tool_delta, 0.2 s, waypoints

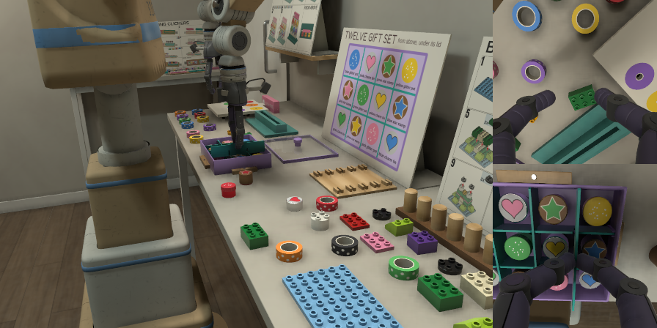R -36 304 1029, 0 100 0, 25 0 -97, 0, tips 0 -6 146, 0 7 146. L -106 242 1450, 0 100 0, 44 0 90, 38, tips 0 27 146, 0 -27 147. Base. Camera 363, -2 33 94, 100 5 0

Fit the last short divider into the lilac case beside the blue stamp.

R500499508t500510495i500485493 L500500500500500500501t500499500i500500500 B500500500
